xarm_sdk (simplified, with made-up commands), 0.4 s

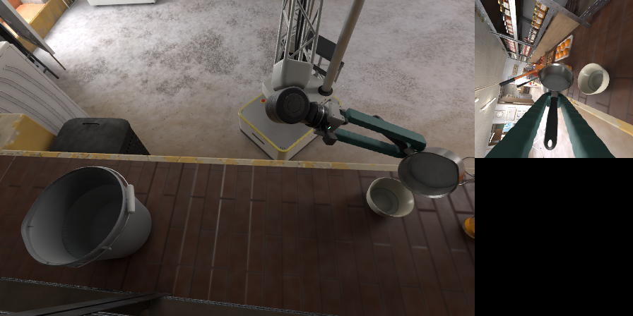R 372 715 225, -63 67 -40, 33 -23 -92, 20. Camera 946 679 834, -24 -41 -88, -76 64 -8
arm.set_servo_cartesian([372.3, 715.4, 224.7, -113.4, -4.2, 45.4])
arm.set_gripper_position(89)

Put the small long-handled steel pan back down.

arm.set_servo_cartesian([386.0, 699.1, 235.6, -128.3, -12.9, 43.4])
arm.set_gripper_position(36)
